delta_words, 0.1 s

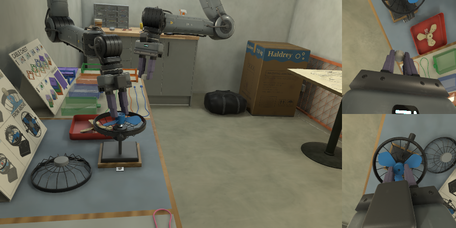R -140 352 844, 20 96 -22, -74 0 -67, 30. L -76 277 1041, -8 98 -18, -92 0 38, 26. Base. Camera 514, 3 38 93, 100 -7 0

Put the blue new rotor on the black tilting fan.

R down 5 tipaway 0 close 29 L right 0 close 25
